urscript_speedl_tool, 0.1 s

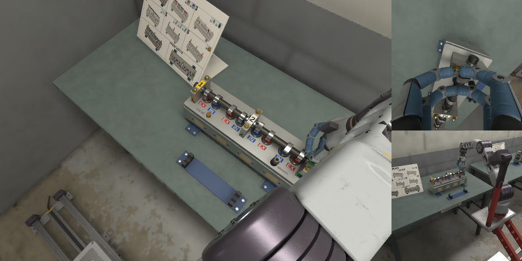R 315 580 212, -18 98 6, -32 0 -95, 7, tips 19 -12 130, 18 12 131, -18 5 129, -18 -5 129. Base. Camera 1639, -1 91 42, 100 1 0

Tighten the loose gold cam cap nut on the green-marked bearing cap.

speedl(in_tool([-0.007, -0.027, 0.002, 0.28, 0.02, 1.53]), a=5)
rq_move(255)
set_thumb([0.007, -0.039, 0.040])
set_index([0.000, 0.071, 0.070])
set_middle([0.000, 0.050, 0.060])
set_ring([0.000, -0.049, 0.050])
set_base([0.000, 0.000, 0.00])
